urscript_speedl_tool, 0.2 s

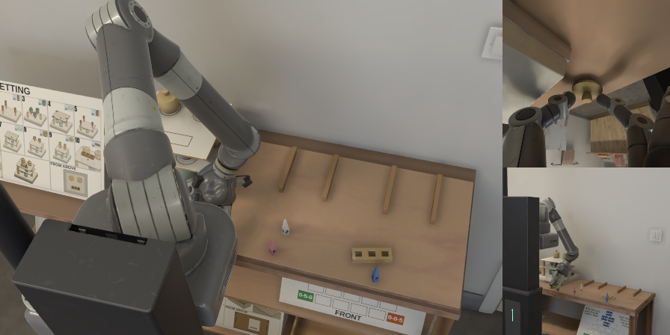R -231 1253 859, -49 85 -21, 39 0 -92, 33, tips 0 -30 176, 30 123 158, 0 27 178, -30 124 157. Camera 1302, -6 77 63, 100 7 0

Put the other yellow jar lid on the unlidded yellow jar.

speedl(in_tool([0.000, 0.000, 0.000, 0.00, 0.00, 0.00]), a=5)
rq_move(228)
set_thumb([0.000, 0.062, 0.000])
set_index([0.000, 0.000, 0.000])
set_middle([0.000, -0.059, 0.000])
set_ring([0.000, 0.000, 0.000])
